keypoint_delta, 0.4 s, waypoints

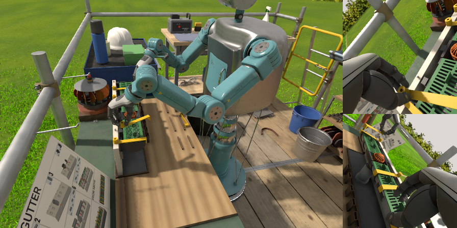R -148 481 1011, -14 97 -21, -53 -26 -81, 33, tips 15 23 124, 24 71 126, 6 71 125. L -167 461 605, 1 100 1, 99 -1 -15, 9, tips 15 -34 124, 24 -57 126, 6 -60 125. Base. Camera 1456, 2 57 82, 100 -4 0

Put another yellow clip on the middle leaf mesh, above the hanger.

R500499501503502504498499496t500500500i500500500m500500500 L466510531487500494509500502t500489496i498506498m500507497 B500500500
